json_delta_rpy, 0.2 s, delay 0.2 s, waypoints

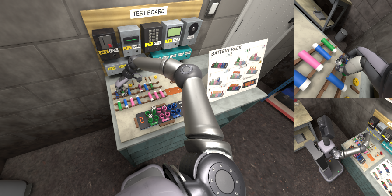R 560 -80 891, -12 1 -99, 10 100 0, 6, tips 13 25 104, 13 51 105, 5 37 57, -9 35 51. Base. Head -25 52. Camera 120 -33 1385, 56 -26 -79, -42 -91 0

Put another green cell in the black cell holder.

{"arm": {"position": {"x": 17.5, "y": -2.3, "z": 16.3}, "rotation": {"roll": -0.3, "pitch": -0.9, "yaw": 0.0}, "grip": 0.00, "thumb": {"thumb_x": 0.6, "thumb_y": 6.6, "thumb_z": -1.6}, "index": {"index_x": 0.9, "index_y": -6.6, "index_z": -1.9}, "middle": {"middle_x": -0.1, "middle_y": -0.1, "middle_z": -0.2}, "ring": {"ring_x": 0.0, "ring_y": 0.0, "ring_z": -0.1}}, "base": {"forward": -0.1, "left": -0.1, "turn_left": 0.0}}
